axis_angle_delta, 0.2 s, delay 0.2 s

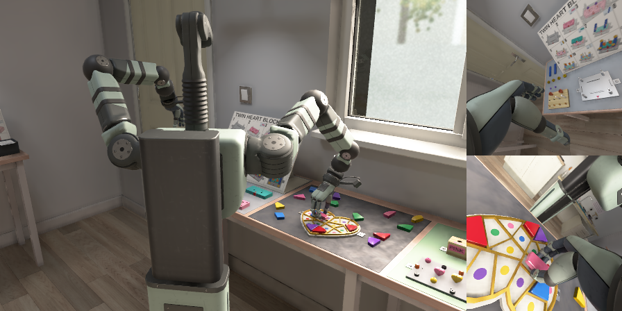R 342 -375 34, 1 1 -100, -67 74 1, 18, tips 12 22 104, 20 53 105, 5 54 106, -8 36 48. L 524 203 307, 0 0 -100, -100 0 0, 81, tips 13 10 103, 18 -89 104, 3 -89 105, -11 -90 102. Base. Camera -914 -262 661, 94 16 -31, 16 -99 -2

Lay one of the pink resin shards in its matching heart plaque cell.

right position: 0.0 0.0 -0.7; rotation: -0.15 -0.37 -0.92 0.1; gripper: 0.4; thumb: 0.0 0.8 -0.2; index: 0.0 -0.3 -0.1; middle: 0.0 -0.5 -0.2; ring: 0.0 0.0 0.0
left position: 0.0 0.0 0.0; rotation: -0.40 -0.92 0.04 0.1
base: 0.0 0.0 0.0
